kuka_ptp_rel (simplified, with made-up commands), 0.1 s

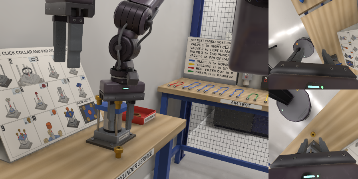R joints 107 -1 -126 99 -52 12 48, 400 32 94, 0 0 -100, 63 77 -1, 38. L joints 147 61 -132 127 -83 25 29, 378 277 292, 0 0 -100, 88 -48 0, 62. Torso joints 787. Base. Camera 26 678 358, 45 -87 -21, -88 -48 8

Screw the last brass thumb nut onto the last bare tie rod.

R: PTP_REL {A1 -0.32, A2 -1.05, A3 -1.56, A4 -0.58, A5 1.73, A6 -0.26, A7 -6.14}
L: PTP_REL {A1 -0.08, A2 0.00, A3 -0.03, A4 0.04, A5 0.08, A6 -0.09, A7 0.06}
